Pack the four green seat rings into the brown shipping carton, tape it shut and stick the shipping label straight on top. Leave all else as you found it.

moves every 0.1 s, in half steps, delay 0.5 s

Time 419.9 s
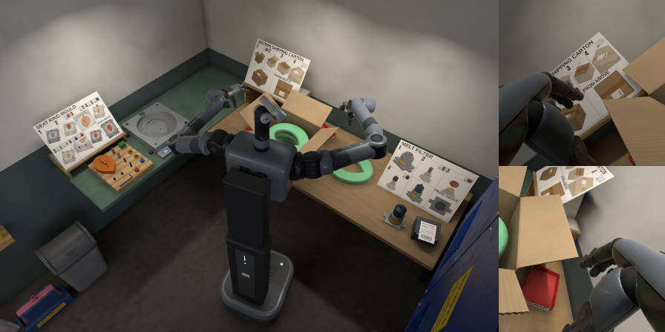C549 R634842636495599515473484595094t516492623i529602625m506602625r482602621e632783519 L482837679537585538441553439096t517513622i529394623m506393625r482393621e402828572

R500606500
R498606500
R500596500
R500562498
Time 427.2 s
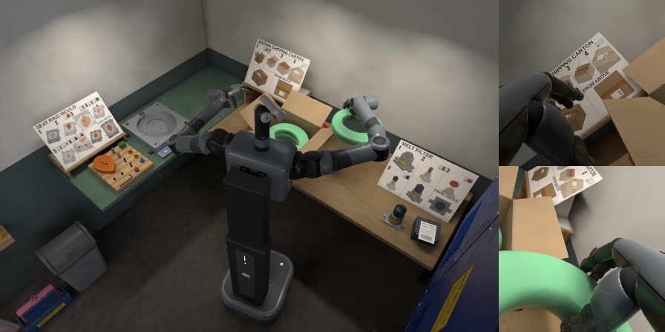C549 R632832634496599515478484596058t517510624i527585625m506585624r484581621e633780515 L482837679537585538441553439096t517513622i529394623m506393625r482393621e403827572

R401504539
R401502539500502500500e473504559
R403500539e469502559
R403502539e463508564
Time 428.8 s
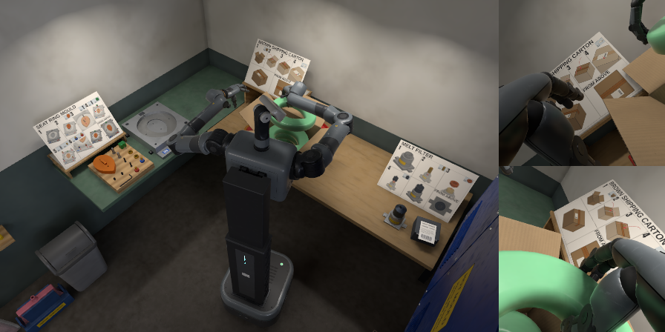C549 R548837670497599515480484597058t517510624i527585625m506585624r484581621e605786561 L482838679537585538441553439096t517513622i529394623m506393625r482393621e403827572

hold
hold
hold
R504526500498502500500
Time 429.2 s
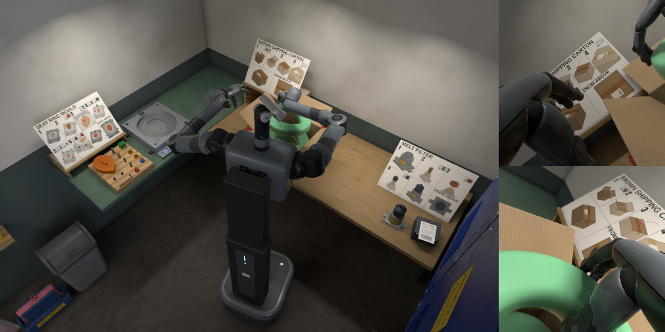C549 R545848671497599516480484597058t517510624i527585625m506585624r484581621e600792564 L482838679537585538441553439096t517513622i529394623m506393625r482393621e403827572

R508552503
R506564503498500500500
R502562500
R500564498e490532499
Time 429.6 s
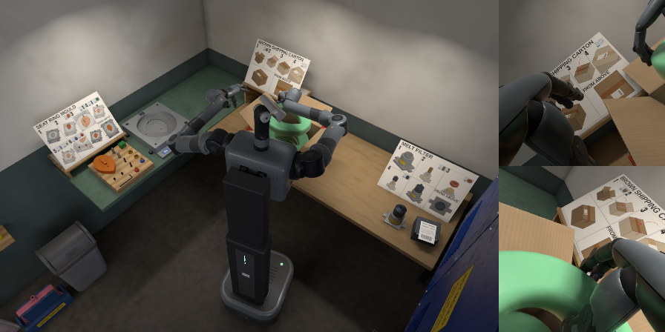C549 R545848671497599516480484597058t517510624i527585625m506585624r484580621e600792564 L482837679537585538441553439096t517513622i529394623m506393625r482393621e403827572

R498562498e486532502
R500568498e484538500
R500570500t502532494i499483499m500491499r500497500e480540500
R500560500e480534502
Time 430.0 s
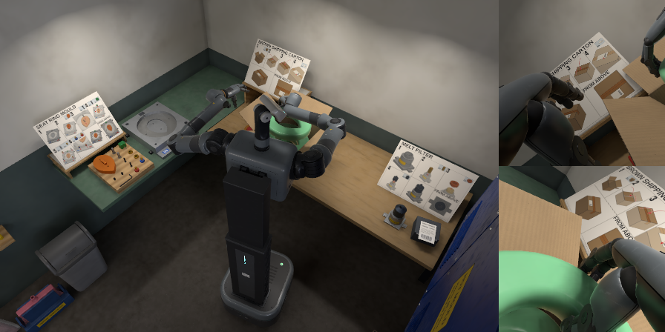C549 R546859672497599515481485597058t517510624i527585625m506585624r484580621e599798564 L482837679537585538441553439096t517513622i529394623m506393625r482393621e403827572

R498544498t501524496i499487499m500493499r500498500e486526498
R498524498t501508500i500495500m500497500r500499500e492514499
Rt501499500i500501500m500501500r500500499e496506500
R500498498t501499500r500501500
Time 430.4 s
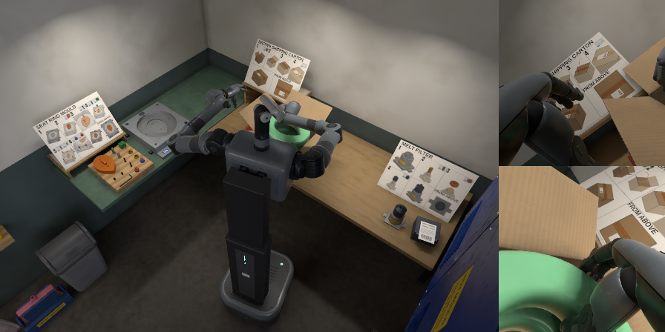C549 R546874671497599515481485597058t517510624i527585625m506585624r484580621e596806564 L482838679537585538441553439096t517513622i529394623m506393625r482393621e403827572

Rt501499500i500502500m500502500r500502500
Rt500499500i500502500m500502500r500503500
Rt500494500i501506500m500506500r499507500
Rt500491500i501508500m500508500r499511500
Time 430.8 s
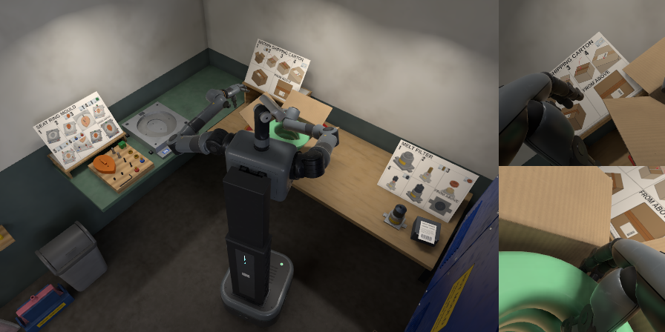C549 R546882672497599515481485597060t516509624i527586625m506585624r484581621e592812564 L482838679537585538441553439096t517513622i529394623m506393625r482393621e403827572

Rt500493500i500505500m500506500r499509500
Ri500501500m500502500
hold
Ri500499500
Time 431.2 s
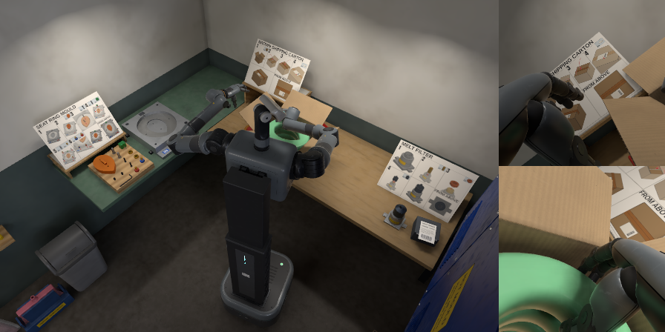C549 R546882671497599515481485597063t517507624i527588625m506587624r484583621e592812564 L482837679537585538441553439096t517513622i529394623m506393625r482393621e403827572

Rt500501500
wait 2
R500454500
R500408500t500502500i500497500m500497500r500497500e530440499
R503388492t500507500i499492500m500492500r500495500e536428498
R504392482500500500500t500511500i499488500m500488500r501492500e537434492
R504392478t500511500i499488500m500488500r501489500e536438488
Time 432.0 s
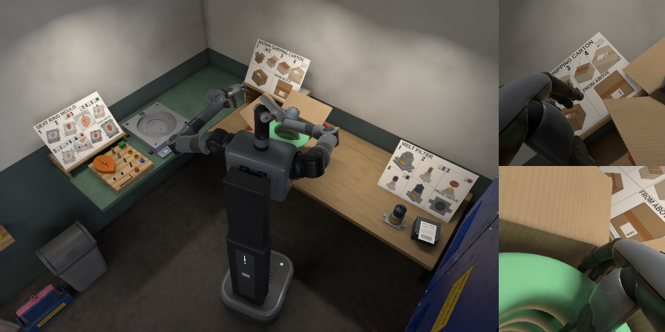C549 R546882671497599515481485597077t517500624i528593625m506594624r483593621e592812564 L482837679537585538441553439096t517513622i529394623m506393625r482393621e403827572

R505394476t500503500i500495500m500495500r500495500e532436485
R505394474t500503500i500495500m500495500r500495500
R505400476t500502500i500495500m500495500r500495500
R504438484t500503500
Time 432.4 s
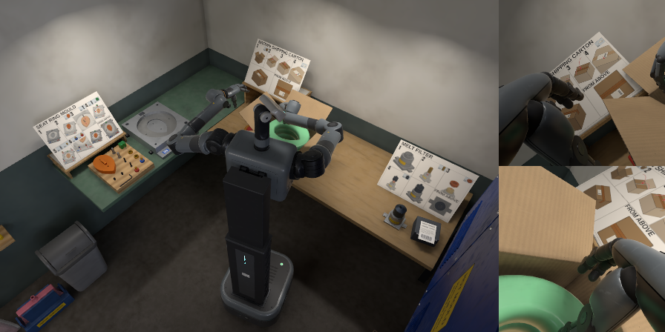C549 R546867671497599515481485597072t517502624i528590625m506591624r483591621e598802564 L482838679537585538441553439096t517513622i529394623m506393625r482393621e403827572

R501478494t500504500i500495500m500495500r500495500
Rt500504500i500495500m500495500r500495500
Rt500504500i499495500m500495500r500495500
Rt500504500i500495500m500495500r500495500
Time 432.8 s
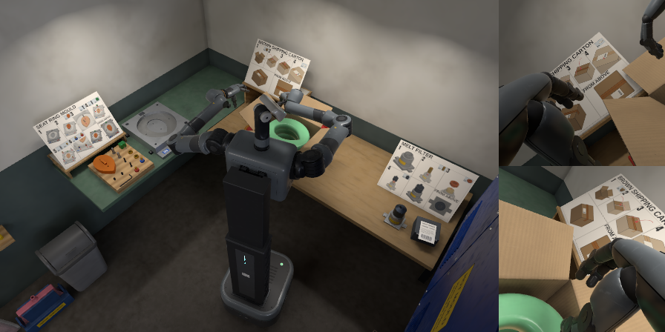C549 R547846667497599516481484597053t517511624i527580625m506581625r484582621e605789561 L482837679537585538441553439096t517513622i529394623m506393625r482393621e403827572

Rt500505500i499495500m500495500r500495500
Rt500505500i499495500m500495500r500495500
Rt500505500i499495500m500495500r500495500
Rt500505500i499494500m500495500r500495500
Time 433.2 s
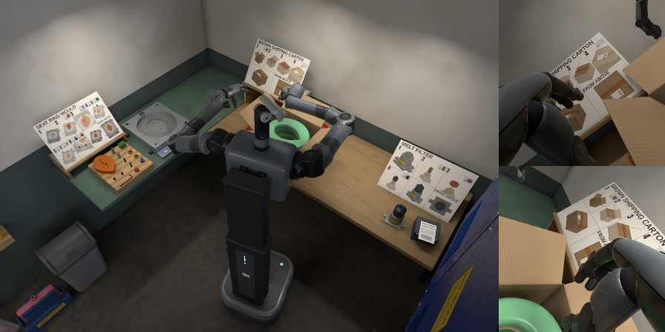C549 R547835664497599515481484597044t517514624i526574625m506575625r485577621e607785559 L482837679537585538441553439096t517513622i529394623m506393625r482393621e403827572

Rt500506500i499494500m500495500r500495500
Rt499506500i499494500m500495500r500495500
Rt499506500i499494500m500495500r500495500
Rt500506500i499494500m500495500r500495500
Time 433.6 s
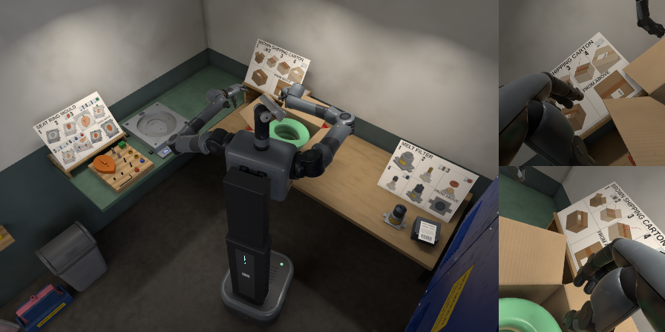C549 R547836664497599515481485597033t517519624i525568625m506568625r485571621e607785559 L482837679537585538441553439096t517513622i529394623m506393625r482393621e403827572

Rt500506500i499494500m500495500r500495500
Rt500506500i499494500m500495500r500495500
Rt500506500m500495500r500495500
Rt500506500i500497499m500495500r500495500 B500500497
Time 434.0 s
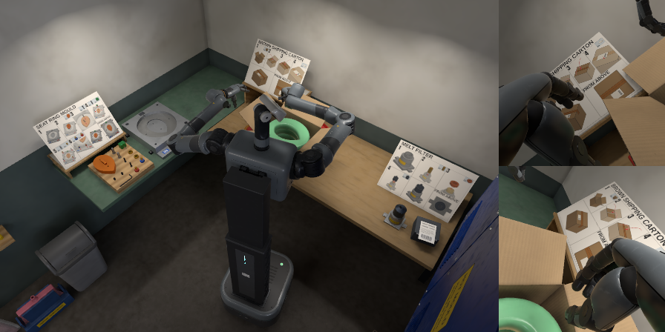C549 R547836664497599515481485597020t517525624i525561625m506562625r486565621e607785559 L482837679537585538441553439096t517513622i529394623m506393625r482393621e403827572

Rt500506500r500495500 B500500487
Rt500506500 B500500472
R506498499t501508497i500496498m500498498 L504500498 B500500457
Rt502514495i499492497m500496498r500499500 L508498499 B500500445
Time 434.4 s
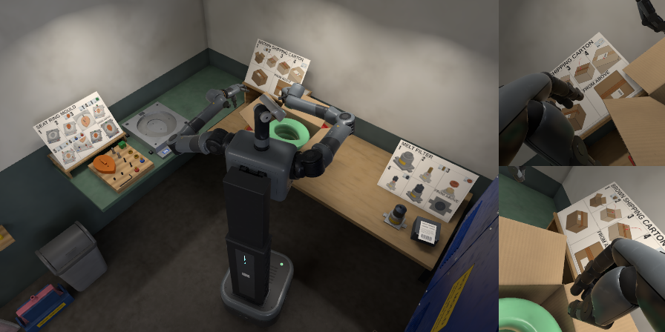C549 R547836664497599515481485597005t517533624i524554625m506556625r486558621e607785559 L482837679537585538441553439096t517513622i529394623m506393625r482393621e403827572

L508498499 B500500436
R504500498t501511496i499493497m500497499 B500500429
Rt501502499i500498499m500500501 L502500498 B500500426
R498500498m500501500 B500500425
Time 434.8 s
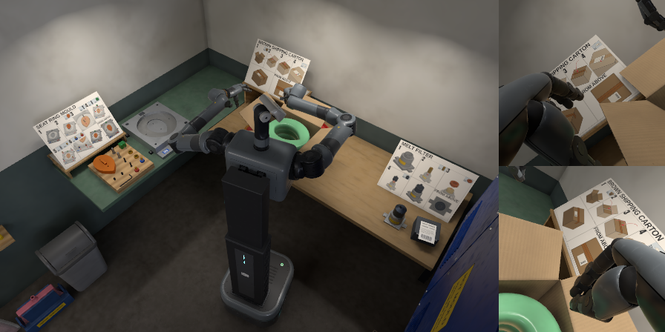C549 R550836663497599515483485597000t517538624i524551625m506551625r487553621e608785556 L485838679538585537440553440096t517513622i529394623m506393625r482393621e405827576

Rt501502499m500500499 B500500429
Rm500500499 B500500433
B500500441
L498500500 B500500452
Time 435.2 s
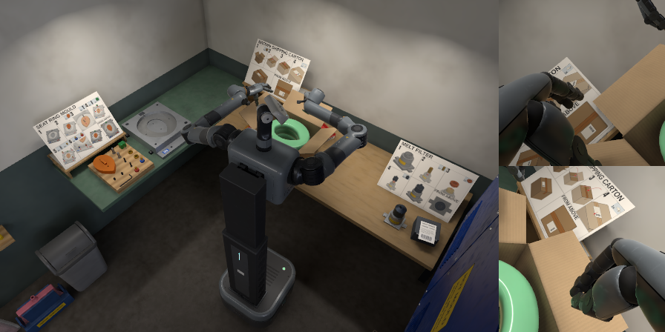C549 R582836651500599515503485599000t516542623i524551625m506550624r487552621e617785535 L521837679544585529429553453096t517513622i529394623m506393625r482393621e420827593

L496500502 B500500466
R496498504 B500500480
L494500503 B498500493
R493498505 L494500503 B488500500
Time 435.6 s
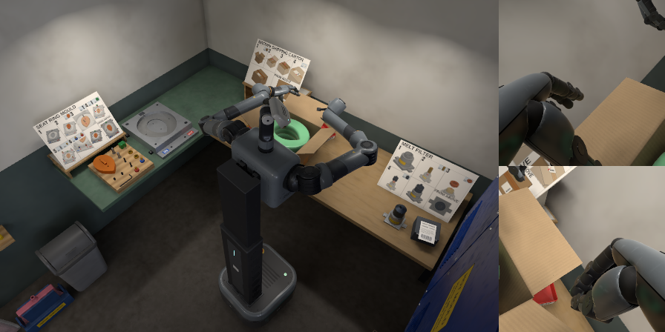C549 R612836630503599515524485596000t517540623i524552624m506551624r487552621e621785510 L559837671549585519421553469096t517513622i529394623m506393625r482393621e442827608

B472500502
Rm500499500 B458500501
B452500500
R486488484 B454500500
